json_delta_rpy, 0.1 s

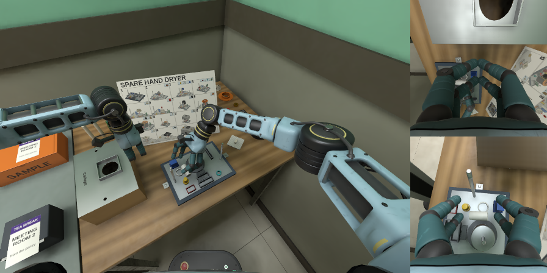R 442 90 920, -38 52 -77, 81 59 0, 59, tips 19 -38 131, 19 37 132, -19 38 131, -19 -38 131. L 444 240 982, -1 -1 -100, 87 50 -1, 0, tips 19 5 130, 19 -8 130, -19 -6 130, -19 7 131. Base. Camera 131 2 1461, 63 0 -78, 1 -100 0

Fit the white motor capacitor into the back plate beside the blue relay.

{"right": {"position": {"x": -0.4, "y": -0.1, "z": -4.4}, "grip": 0.52}}
